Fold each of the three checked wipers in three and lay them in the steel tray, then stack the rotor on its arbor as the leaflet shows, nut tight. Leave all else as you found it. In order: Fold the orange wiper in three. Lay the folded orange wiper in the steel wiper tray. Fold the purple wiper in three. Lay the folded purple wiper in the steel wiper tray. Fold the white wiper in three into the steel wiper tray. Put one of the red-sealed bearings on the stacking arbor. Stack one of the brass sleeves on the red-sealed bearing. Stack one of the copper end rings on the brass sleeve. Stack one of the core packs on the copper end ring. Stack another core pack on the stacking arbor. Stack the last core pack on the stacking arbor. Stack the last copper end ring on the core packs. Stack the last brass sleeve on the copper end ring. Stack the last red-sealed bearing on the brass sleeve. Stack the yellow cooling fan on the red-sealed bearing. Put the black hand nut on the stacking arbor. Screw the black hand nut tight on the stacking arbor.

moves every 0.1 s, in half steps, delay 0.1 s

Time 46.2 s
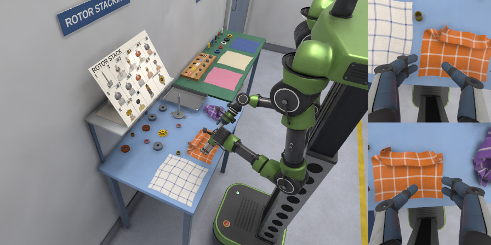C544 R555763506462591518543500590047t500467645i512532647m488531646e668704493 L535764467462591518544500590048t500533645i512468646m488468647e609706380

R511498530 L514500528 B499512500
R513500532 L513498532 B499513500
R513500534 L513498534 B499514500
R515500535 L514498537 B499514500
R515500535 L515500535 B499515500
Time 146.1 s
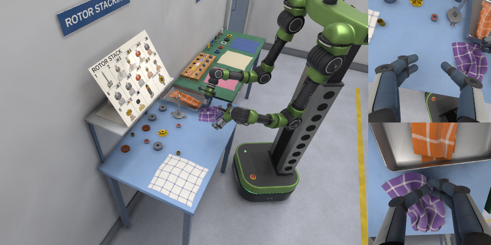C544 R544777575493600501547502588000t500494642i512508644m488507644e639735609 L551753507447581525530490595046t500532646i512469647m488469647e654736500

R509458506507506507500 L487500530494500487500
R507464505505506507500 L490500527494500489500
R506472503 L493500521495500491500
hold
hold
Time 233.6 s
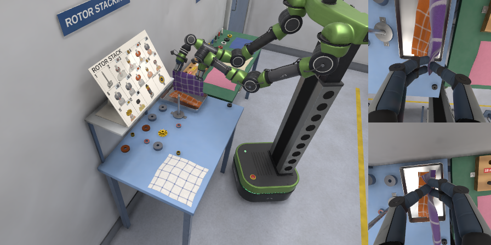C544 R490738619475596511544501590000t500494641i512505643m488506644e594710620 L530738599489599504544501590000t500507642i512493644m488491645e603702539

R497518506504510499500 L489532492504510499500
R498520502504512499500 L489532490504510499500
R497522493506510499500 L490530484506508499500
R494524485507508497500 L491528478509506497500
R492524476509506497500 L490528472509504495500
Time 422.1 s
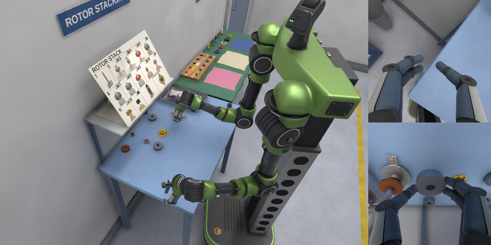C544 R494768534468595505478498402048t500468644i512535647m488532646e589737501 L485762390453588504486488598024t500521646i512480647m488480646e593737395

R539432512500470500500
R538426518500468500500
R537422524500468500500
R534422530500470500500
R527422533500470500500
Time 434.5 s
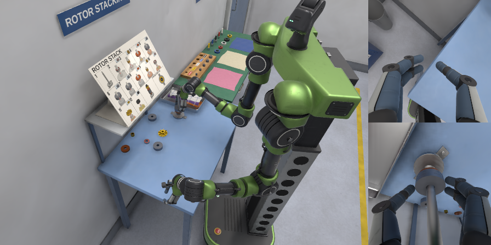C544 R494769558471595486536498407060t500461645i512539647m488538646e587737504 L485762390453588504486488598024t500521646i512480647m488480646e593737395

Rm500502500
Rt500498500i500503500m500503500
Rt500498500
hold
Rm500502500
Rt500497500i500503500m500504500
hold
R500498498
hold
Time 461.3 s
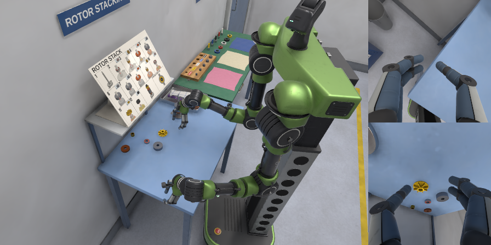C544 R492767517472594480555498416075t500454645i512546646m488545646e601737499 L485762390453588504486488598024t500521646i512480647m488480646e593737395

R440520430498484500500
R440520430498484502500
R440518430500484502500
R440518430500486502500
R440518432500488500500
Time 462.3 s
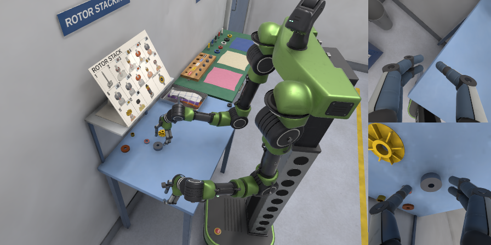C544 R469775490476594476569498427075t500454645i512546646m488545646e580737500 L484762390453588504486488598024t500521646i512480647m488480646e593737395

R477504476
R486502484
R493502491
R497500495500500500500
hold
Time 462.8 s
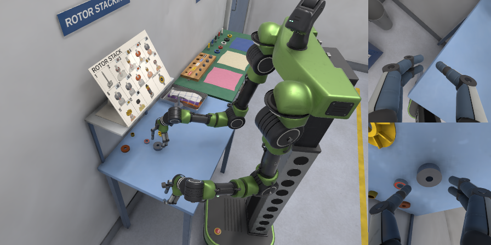C544 R465776486477594474570498429075t500454645i512546646m488545646e575736499 L485762390453588504486488598024t500521646i512480647m488480646e593737395

hold
R502498500
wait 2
R502504500
R504510501t500501500i500499500m500499500
R504516503
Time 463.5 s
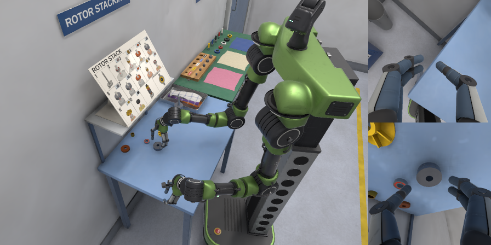C544 R465776485477594474570498429075t500454645i512546646m488545646e575736499 L485762390453588504486488598024t500521646i512480647m488480646e593737395

R504520503502500502500
R502522502t500504500i500497500m500496500
R502524500t500502500m500498500
R502522500t500504500i500497500m500496500
R502518500t500500501i500499500m500500501
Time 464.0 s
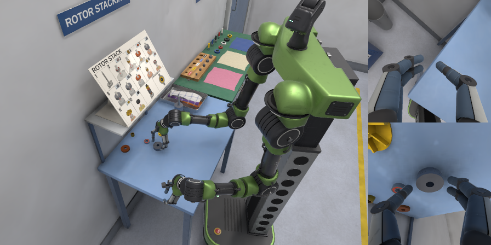C544 R465781486476594475570499429069t500456645i512543646m488543646e576736499 L485762390453588504486488598024t500521646i512480647m488480646e593737395

R502512500t500499500
Rt500499500m500501500
hold
Rt500503500i500497500m500497500
Rt500505500i500496500m500496500
R502498500t500503500i500498500m500497500
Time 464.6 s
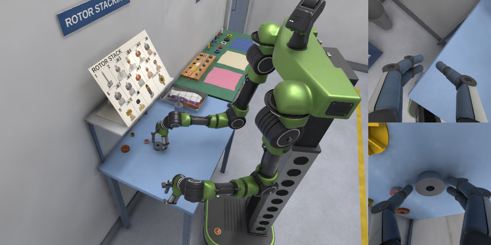C544 R465783486476594475570499429068t500457646i512542646m488542647e576736499 L485762390453588504486488598024t500521646i512480647m488480646e593737395

Rt500506500i500495500m500495500
Rt500502500i500497500m500497500
Rt500505500i500496500m500497500
Ri500497500m500497500
Rt500505499i500496500m500496500
Rt500511498i500492499m500491499
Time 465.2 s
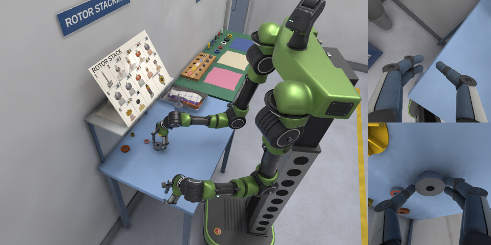C544 R465783486476594475570499429055t500464646i512536647m488536647e576736499 L485762390453588504486488598024t500521646i512480647m488480646e593737395

Rt500510498
Rt500511498i500491499m500492499
Rt500518495i500486497m500487497
Rt500523493i500482496m500483496
Rt500524492i500481495m500482495
Rt500526492i500478495m500479495
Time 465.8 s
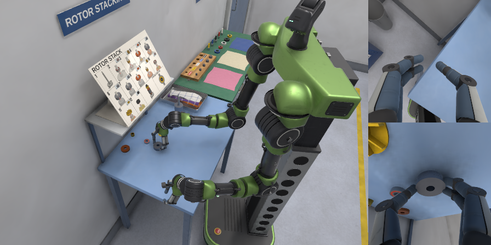C544 R465783486476594475570499429049t500468645i512534646m488533646e576736499 L484762390453588504486488598024t500521646i512480647m488480646e593737395

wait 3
R502496500
R502494500
R502490500
R502486500
R502482500
R502480500
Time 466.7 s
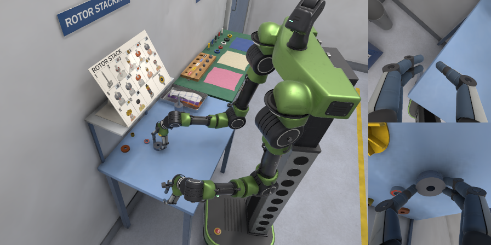C544 R465782486476594475570499429048t500468645i512534646m488533646e576736499 L484762390453588504486488598024t500521646i512480647m488480646e593737395

R502478500
R502474500
R502470500
R502470500
R502476500
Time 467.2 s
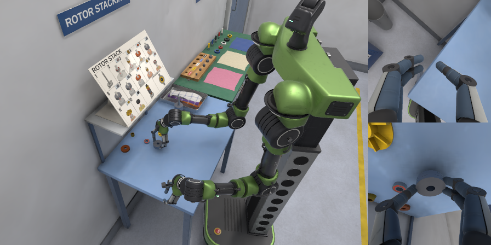C544 R465778486476594475570499429048t500468645i512534646m488533646e576736499 L484762390453588504486488598024t500521646i512480647m488480646e593737395

hold
hold
hold
hold
R504496503500502500500
R507494507
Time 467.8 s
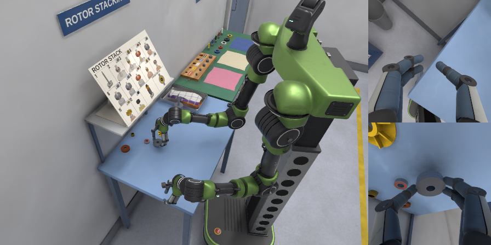C544 R465776486476594475570499429048t500468645i512534646m488533646e576736499 L484762390453588504486488598024t500521646i512480647m488480646e593737395

R514492514500504500500
R521490520500506500500
R530486529500510500500
R537484536500512498500
R544478543498514498500
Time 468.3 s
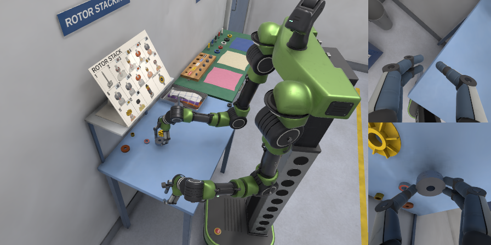C544 R468774489475594476567499426048t500468645i512534646m488533646e578736499 L484762390453588504486488598024t500521646i512480647m488480646e593737395

R551474550498516498500
R554472555498516498500
R556470557500516500500
R555468559500516500500
R557466560500514500500
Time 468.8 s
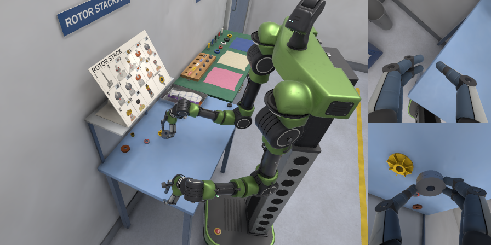C544 R478770500473594478559498419048t500468645i512534646m488533646e586737501 L485762390453588504486488598024t500521646i512480647m488480646e593737395

R555462559500512500500
R555462559500512500500
R553460559500512500500
R552458559500512500500
R547458560500512498500
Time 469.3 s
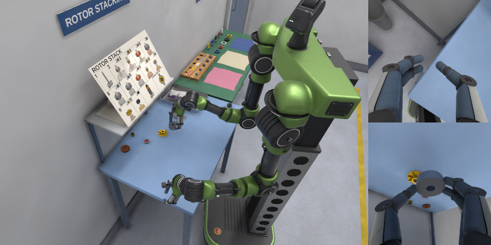C544 R488763512471594480551497414048t500468645i512534646m488533646e594737501 L485762390453588504486488598024t500521646i512480647m488480646e593737395

R545456562502512498500
R541452561502512498500
R539450561500512500500
R539446561500510500500
R537444560500510500500
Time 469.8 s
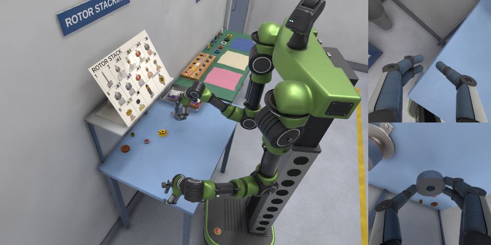C544 R497754525470594483544497410048t500468645i512534646m488533646e597737500 L484762390453588504486488598024t500521646i512480647m488480646e593737395

R535444558500510500500
R533444560500510500500
R531442562502510500500
R526440565
R518442568
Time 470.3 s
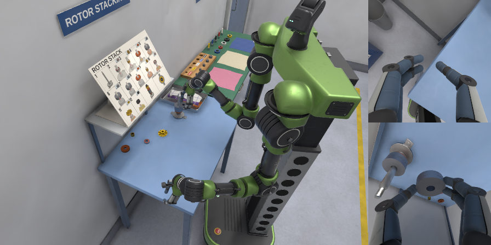C544 R503743537469594485537498407048t500468644i512534646m488533646e594737500 L485762390453588504486488598024t500521646i512480647m488480646e593737395

R507444570500504500500
R495458568
R486470565t500525493i500477494
R475482557
R468488550
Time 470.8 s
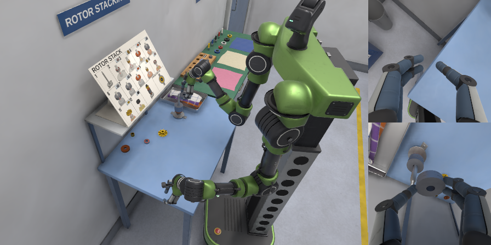C544 R502735551469594485536497407048t500468645i512534646m488533646e584737506 L484762390453588504486488598024t500521646i512480647m488480646e593737395

R464492539
R467494531
R474496522
R484496514
R491496507
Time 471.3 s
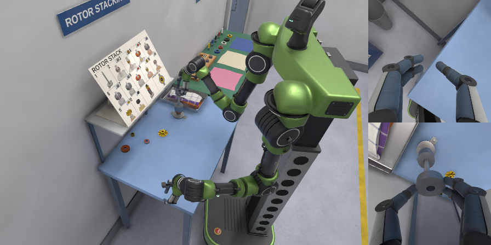C544 R496734558469594485536497407048t500468645i512534646m488533646e576735512 L484762390453588504486488598024t500521646i512480647m488480646e593737395

hold
R500496500
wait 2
R502498498
R504504499
R504508499
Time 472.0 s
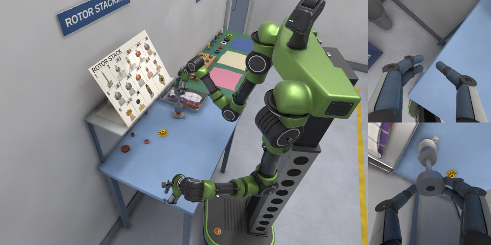C544 R495734559469594486535498407048t500468645i512534646m488533646e574735513 L485762390453588504486488598024t500521646i512480647m488480646e593737395

R504510499
R502510500
R502510500
R502510500
R502510498
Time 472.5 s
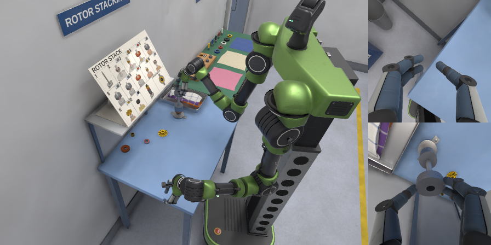C544 R495737559469594486536498407048t500468645i512534646m488533646e576735512 L485762390453588504486488598024t500521646i512480647m488480646e593737395

R502510498
R502510498
R502510498
R504508499
R504508499
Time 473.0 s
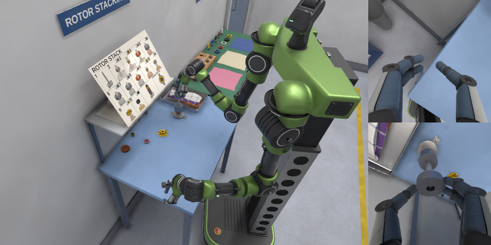C544 R495740559469594486535498407048t500468645i512534646m488533646e577736511 L485762390453588504486488598024t500521646i512480647m488480646e593737395

R502508498
R502510500
R502510500
R502510498
R502510498
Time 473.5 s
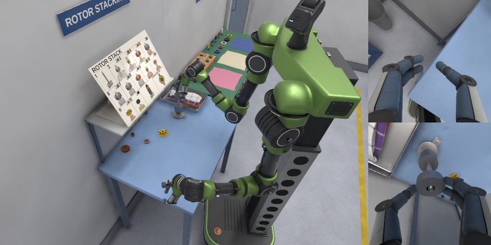C544 R495742559469594486536498407048t500468645i512534646m488533646e579736510 L485762390453588504486488598024t500521646i512480647m488480646e593737395

R502510498
R502510498
R502510498
R502510498
R502510500
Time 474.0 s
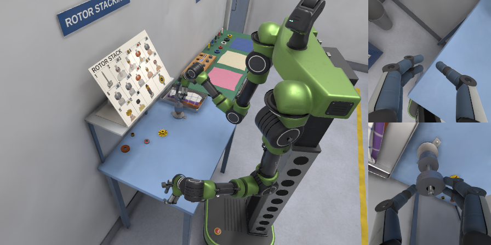C544 R495745559469594486536498407048t500468645i512534646m488533646e580736509 L485762390453588504486488598024t500521646i512480647m488480646e593737395

R502508500
R502508500
R504510499
R504510499
R502510498
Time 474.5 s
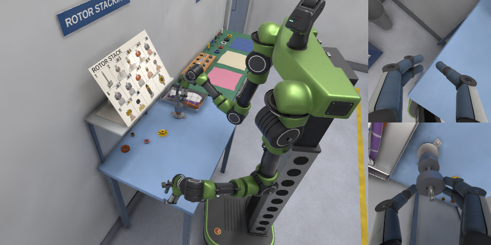C544 R495748559469594486536498407048t500468645i512534646m488533646e581736508 L484762390453588504486488598024t500521646i512480647m488480646e593737395

R502510498
R502510498
R502510498
R502510498
R502510500
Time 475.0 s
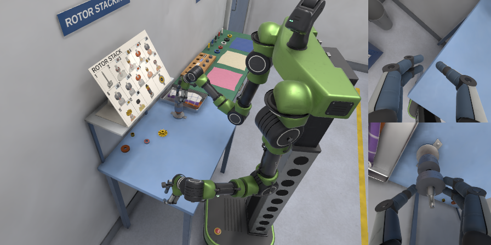C544 R495751559469594486535498407048t500468645i512534646m488533646e582737507 L485762390453588504486488598024t500521646i512480647m488480646e593737395

R502510500
R502510500t500524493m500479494
R502510498
R502510498
R502508498
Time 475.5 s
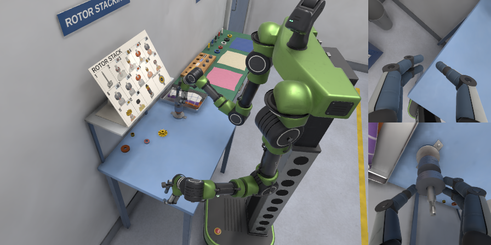C544 R495753559469594486535497407048t500468645i512534646m488533646e583737507 L485762390453588504486488598024t500521646i512480647m488480646e593737395

R502508498
R504510499
R504510499
R502510500
R502510500
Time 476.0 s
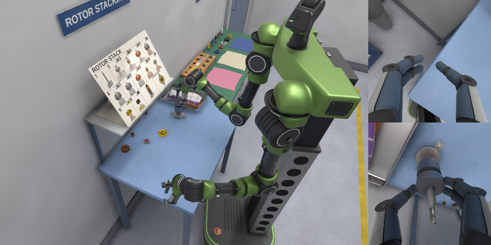C544 R495756559469594486535498407048t500468645i512534646m488533646e585737506 L485762390453588504486488598024t500521646i512480647m488480646e593737395

R502510500
R502508498
R502504498
R502502498
R502502500
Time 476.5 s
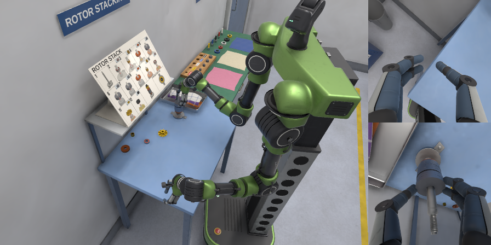C544 R495758559469594486535498407048t500468645i512534646m488533646e585737505 L485762390453588504486488598024t500521646i512480647m488480646e593737395

hold
R502500500
R502500498
R502502498
hold
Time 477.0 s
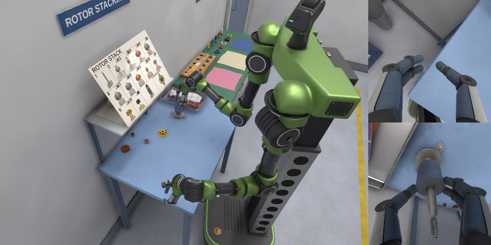C544 R495759559469594486535498407048t500468645i512534646m488533646e586737505 L484762390453588504486488598024t500521646i512480647m488480646e593737395

R502502498
R502504498
R502496500
hold
hold
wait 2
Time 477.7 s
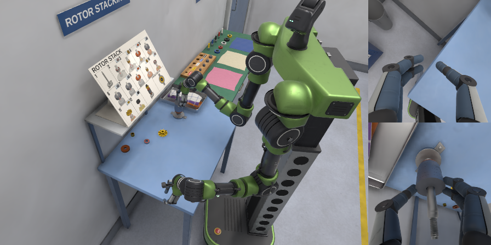C544 R495759559469594486535498407048t500468645i512534646m488533646e586737505 L484762390453588504486488598024t500521646i512480647m488480646e593737395

hold
Rt500523495i500478494m500480495
R502498498t500511498i500489498m500490498
Rt500500499i500500501m500501500
Rt500499500i500502500m500502500
Rt500501500i500501500m500501500
Rt500499500i500501500m500501500
Rt500498500i500503500m500503500
Rt500497500m500503500
Ri500502500
Rt500498500
hold
R502498500t500496500i500502500m500503500
hold
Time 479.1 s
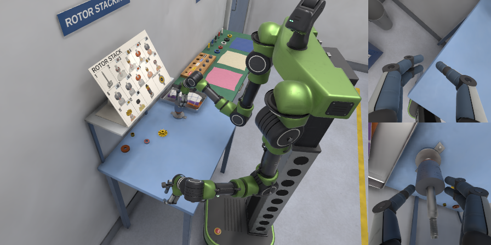C544 R495759559469594486535498407059t500462645i512538647m488538646e586737505 L485762390453588504486488598024t500521646i512480647m488480646e593737395

Rt500497501i500502500
Rt500499501i500501500m500501500
Rt500497500i500503500m500503500
R502496498i500503500
Rt500498500
hold
Rt500497500i500503500m500503500
Ri500503500m500503500
hold
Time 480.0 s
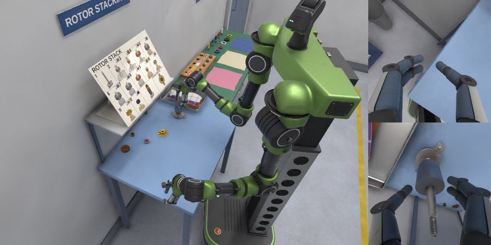C544 R495759558469594486535498407072t500454645i512544647m488544646e586737505 L485762390453588504486488598024t500521646i512480647m488480646e593737395

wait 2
R502498500
R506496503
R511496506
R525494510
R540494514
R558492515
R575492510
